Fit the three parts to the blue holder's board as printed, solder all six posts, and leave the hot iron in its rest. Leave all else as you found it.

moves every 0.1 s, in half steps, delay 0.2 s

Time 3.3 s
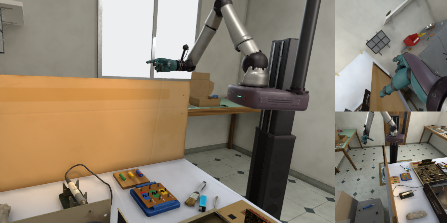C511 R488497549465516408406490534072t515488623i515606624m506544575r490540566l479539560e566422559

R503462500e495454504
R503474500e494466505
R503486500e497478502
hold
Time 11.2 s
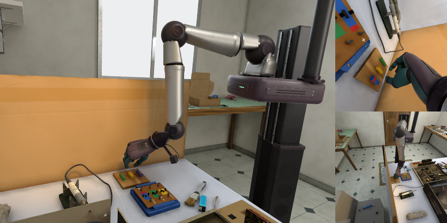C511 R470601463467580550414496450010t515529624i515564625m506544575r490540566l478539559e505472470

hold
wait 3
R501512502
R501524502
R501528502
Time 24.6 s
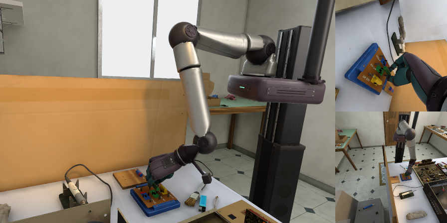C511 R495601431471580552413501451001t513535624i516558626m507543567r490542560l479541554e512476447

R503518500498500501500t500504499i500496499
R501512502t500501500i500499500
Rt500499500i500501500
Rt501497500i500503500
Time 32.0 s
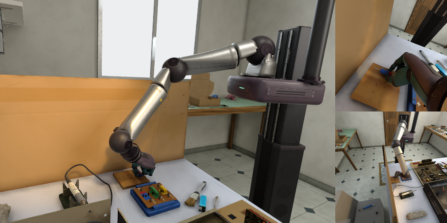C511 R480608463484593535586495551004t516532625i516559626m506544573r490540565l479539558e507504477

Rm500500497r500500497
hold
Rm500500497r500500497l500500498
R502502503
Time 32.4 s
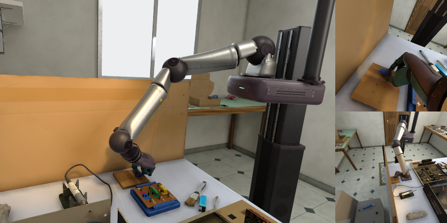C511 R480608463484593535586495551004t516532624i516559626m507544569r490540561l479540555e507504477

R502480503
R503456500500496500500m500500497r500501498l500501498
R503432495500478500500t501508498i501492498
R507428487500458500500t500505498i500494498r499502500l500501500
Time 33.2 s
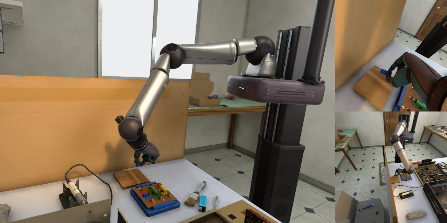C511 R481594460475593528566495575005t515531624i516558626m507544565r490542558l478541553e504488479

R510496477498432501500
R510496477498432501500
R508496478498432501500
R508498478500430500500
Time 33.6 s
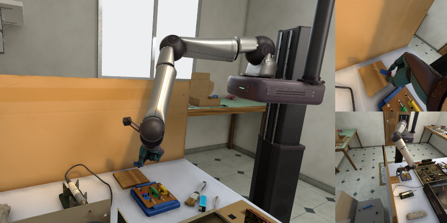C511 R482593455466593516533496594005t516532625i516559626m507544567r490541560l478540554e504483476

R508500478499430498500e501470494
R507500479499432498500
R507500479497432500500
R507500479498432501500
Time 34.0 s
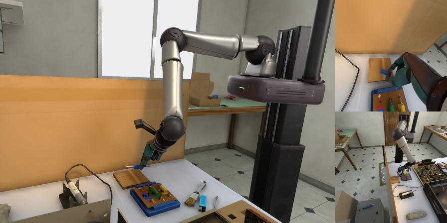C511 R483593450463593500490496599005t516532625i516559626m507544567r490541560l478540554e504477473

R505500478498432501500
R505500478499432498500
R505500478499432498500m500499501r500500501
R505500478499430498500
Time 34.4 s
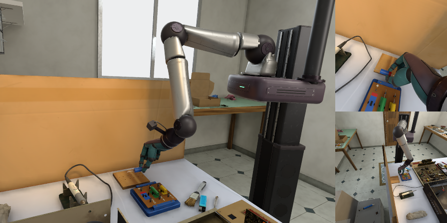C511 R483593445467593481445497583005t516532625i516559626m507544567r490541560l478540554e505471472

R504502479498430501500
R504502479497430500500e502484522
R504504476499432498500e499482531
R503502475499432498500t502507498i501493497e501486533
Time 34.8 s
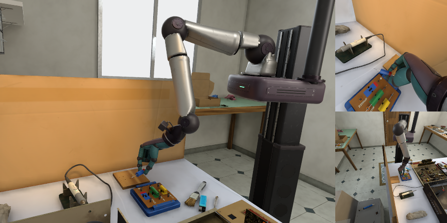C511 R484593441477593470418498557004t516532625i516559626m507543568r490541560l478540554e505467473

R503504475500432500500t502508498i501492497m500501499r500500499
R504504476500430500500m500501498r500501498l501501499
R501504476499430498500t501510497i501491497m500500497l501501498
R501504476499430498500m500500497r500501497
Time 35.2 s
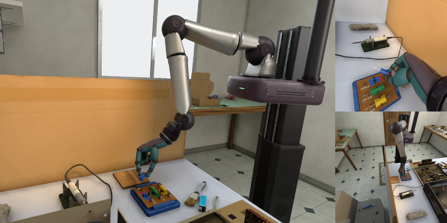C511 R485594436493593464401499517004t517532625i516559626m507544567r490541560l478540554e505465478

R500506474497432500500l500501498
R502510473497434500500m500501498
R503520478499442498500
R501526482499454498500
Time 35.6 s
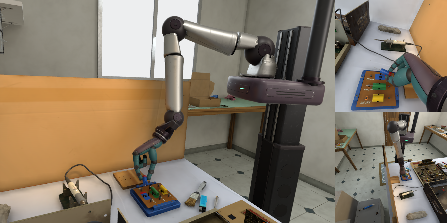C511 R486594431509593464403500474004t517532624i516559626m507544564r490543557l479542552e505465486

R500522490500472500500
Rt500508498i501492498
Rt500507498i501493498
Rt500505499i501495499m500499502r500500501l500499501
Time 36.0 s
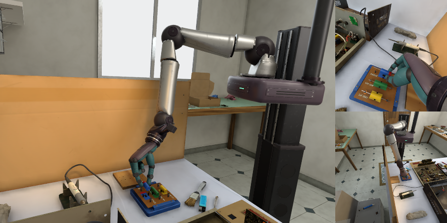C511 R486598428519593468414500450004t517532624i516559626m507545563r490543557l478542551e505471495

Rm500499503r500499502l500499502
Rm500499503r500499503
Rm500500503l501499502
hold
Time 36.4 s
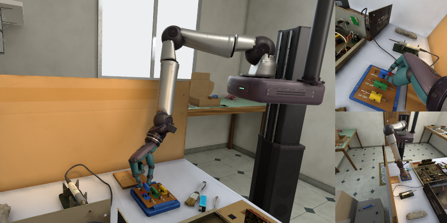C511 R486598428519593468414500449005t516532625i516559626m507544565r490542558l478541553e505472496

hold
R503512500
R504524502
R504528502499500498500
R501526502
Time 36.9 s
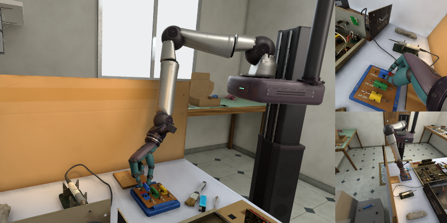C511 R486599428519593468414500449005t516532625i516559626m507544568r490541560l479540554e505472496

R498522501
R501518502t500504499i500496499
R501512502t500501500i500499500
Rt500499500i500501500
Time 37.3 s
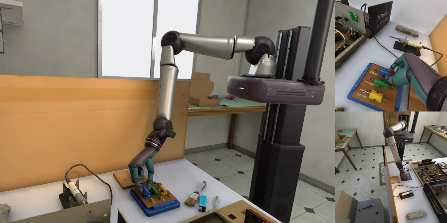C511 R487603428520592467414501449005t516532625i516559626m507544568r490541560l479540554e504477497

Rt500497500i500503500
Rt500495500i499505500
hold
Rt500499500m500500502r500500502l500500502
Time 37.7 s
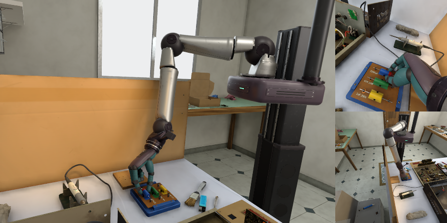C511 R486605428520592467414500449007t516530625i516561626m507544568r490541560l479540554e504478497

Rt499502500i500501499r500499504
Rm499500502r500499504
Rm499500502r500499503l500500502
Rm500500502r500500502
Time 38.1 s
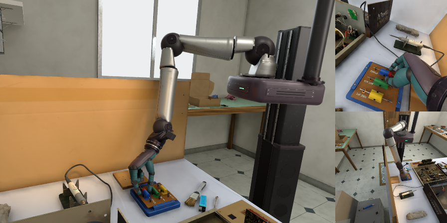C511 R487605428520592467414500449012t516528625i515565626m507544569r490541562l479540556e504478497

Rm500500502l500500502
Rm500500502r500500501
hold
Ri500499500m500500502l500499501
hold
R501496502
R500478500l501500500
R497458500
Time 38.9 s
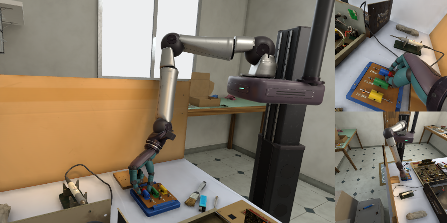C511 R487605428520592467414500449010t515529625i515565625m506544574r490540566l478539559e504478497

R486442496
R479440493
R482458494
R492480496
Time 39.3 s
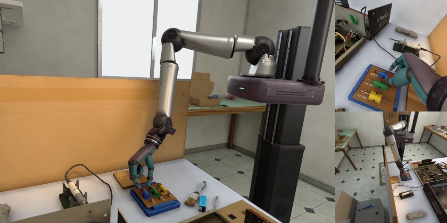C511 R486598428520592467414500450010t515529625i515564625m506544574r490540566l479539559e505472497

hold
hold
hold
R501502502
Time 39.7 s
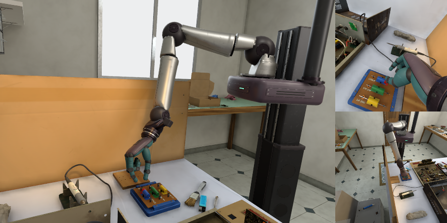C511 R483593427520592467414501449010t515529625i515564625m506544574r490540566l479539559e505468497

Rt500496500i500506501m500499504
Rt499483502i501519502m499502520
Rt500469501i504531501m498523542
Rt500466498i506532498m498551544
Rt501476496i506522497m501557527
Ri505510498m502535507
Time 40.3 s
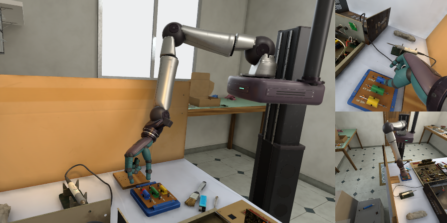C511 R483593427520592467414500449039t514512627i516584628m505548599r490540566l479539559e505468497

Rm502517499
hold
Rm500504500
hold
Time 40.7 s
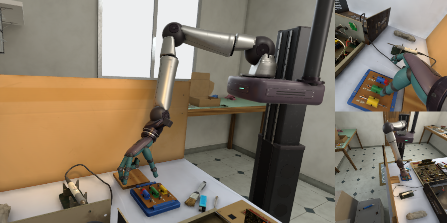C511 R483593427520592467414500449096t515489623i523605624m506603625r490540566l479539559e505468497

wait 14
R490480497498500507500t500506501i500496501m500496500
R477464493498500514500t500517501i500484501m500488500
R459460487497500525500m500488500
R444474481496500534500t499512500i500488500m500488500
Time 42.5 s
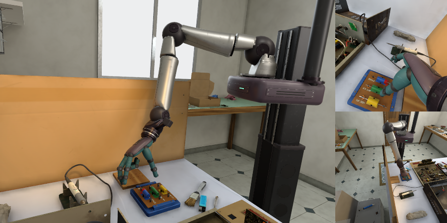C511 R483592426519592467414500449096t516490623i524605624m506606625r490540566l479539559e505467497

R433486479495502539500t499514500i500488500m500488500
R429494478495502542500t500515500i500487500m500488500
R427500479496502544500t500513500i500488500m500488500
R427502479496502544500t500503500i500495500m500488500
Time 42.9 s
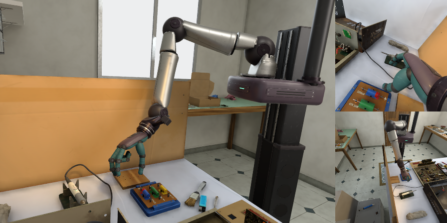C511 R470586423498594465416480450058t515512624i524583625m506587625r490540566l479539559e505465490

R429504478495502542500t500502500i500495500m500495500
R429504478495502542500t500502500i500497500m500495500
R429506478495502542500m500499500
R431508481497502541500t500501500m500498500
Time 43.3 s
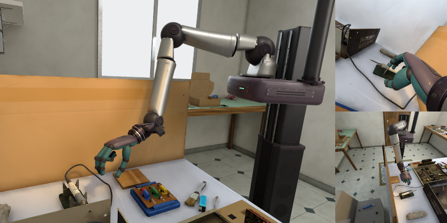C511 R458586419476590463423460451040t515519624i524574625m506575625r490540566l479539559e504471485

R441518483496502537500t500503500i500498500m500498500
R454524488497500528500t500501500i500501500m500499500
R474520493498500517500t500499500i500501500
Rt500499500i500501500
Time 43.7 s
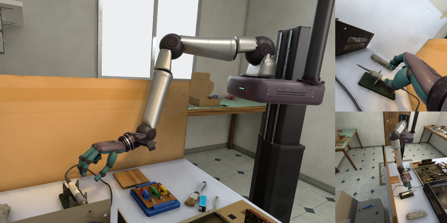C511 R444587415455580462435441453036t515522624i524572625m506573625r490540566l479539559e504483480

R498502501
hold
hold
hold
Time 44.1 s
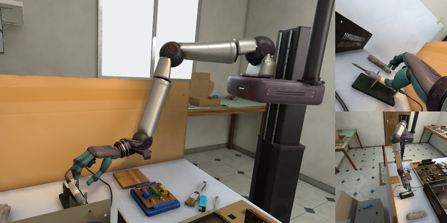C511 R440590414449577461439436453036t515521624i524572625m506572625r490540566l479539559e504489479

hold
R497516500
R492530496497500500500
R491540495
R491538495497502500500
R493534495
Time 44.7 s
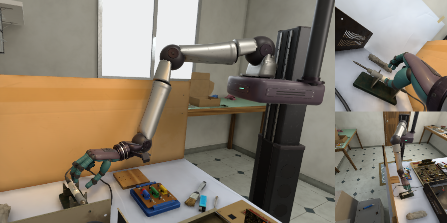C511 R439594413449576460439436454036t515521624i524572625m506572625r490540566l479539559e505494478

R495530497499500498500
R495526497
R495522497
hold
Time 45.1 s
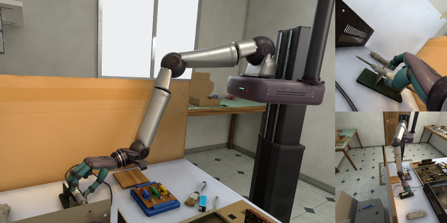C511 R438599412450576460438436455036t515521624i524572625m506572625r490540566l479539559e506499476

R500506500
hold
Rt500505500i500495500m500495500
hold
Rt500505500i500495500m500495500
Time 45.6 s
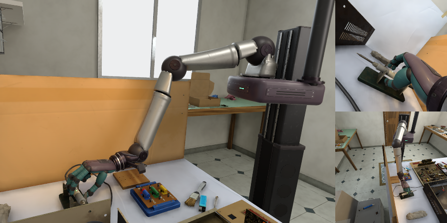C511 R437601412450577460438436455036t515521624i524572625m506572625r490540566l479539559e507502475

Rt500504500i500495500m500495500
Rt500504500i500495500m500495500
Rt500504500i500495500m500495500
Rt500504500i500499500m500495500
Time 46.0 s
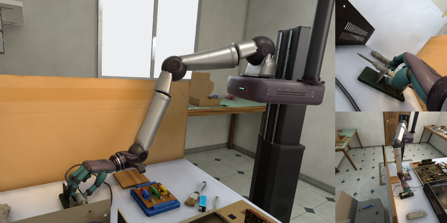C511 R437602412450577460438436455024t515527624i524566625m506566625r490540566l479539559e507502475

R501502502t500504500m500499500
Rt500505499i499496499m500497499
Rt501515495i498490497m500492496r500500498l500500498
Rt503524490i498485495m499487493r500500497
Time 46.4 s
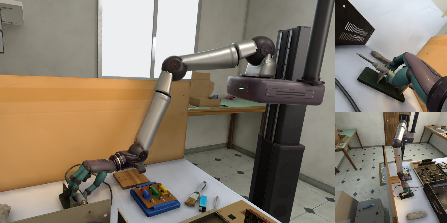C511 R437601412450577460438436455017t515531625i524564626m506562626r490540566l479539559e507502475

Rt503526489i498485495m499486493l501500497
Rt503526489i498484495r500500497
Rm500486494r500500497l501501498
Rr500500497l500500498
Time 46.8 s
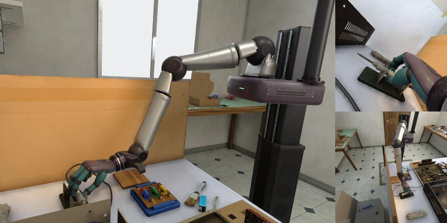C511 R437602412450577460438436455014t515533624i524562625m506561625r490540563l479539557e507502475

Rr500500497l500500498
hold
Rr500501497l500501498
R501496502
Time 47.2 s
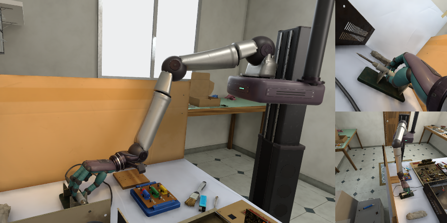C511 R437602412450577460438436455013t515533624i524562626m507561625r491540559l479539554e507502475

R501476502
R504450502501498502500r499501499l500501499
R511422501510492503500
R526412500518484503500
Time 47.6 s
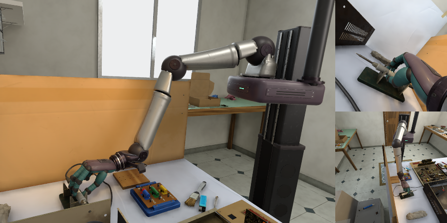C511 R437601412450577460438436455014t515533624i524562626m507561625r491541557l479540552e507501475

R537424501525478503500m499487494r500501499l500501499
R545448502529472505500
R548466503532470505500e503416490
R550472501533468507500e506424488
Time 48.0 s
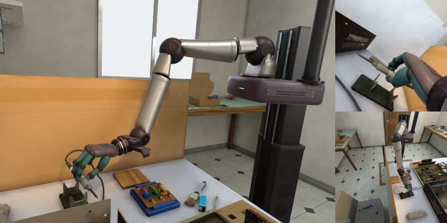C511 R441586412452579463443439444014t515533624i524561626m507561625r490542556l478542551e504483476

R551474500533468509500
R551476500533468512500
R550478501531470514500
R551480500530470515500
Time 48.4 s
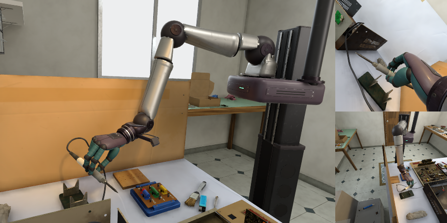C511 R451580412454585472461453421014t515533624i524561626m507561625r490542556l478542551e505466473

R552484502531470516500
R552486502529470518500
R552490502526470520500
R551494503525468521500
